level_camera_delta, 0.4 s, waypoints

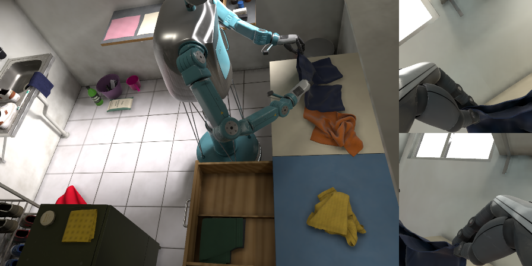R 237 1150 1023, 38 65 66, 75 -64 19, 0, tips 13 39 124, 22 47 124, 3 48 125. L 257 1149 1250, 57 79 -24, -80 60 7, 0, tips 16 -38 125, 22 -49 125, 5 -48 126. Base. Camera 2121, -19 79 58, 97 24 0

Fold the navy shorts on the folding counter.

R460530500494486491500t508540476i495473483m503486492 L460530500499500503501t502474489i496517492m500509495 B500500500
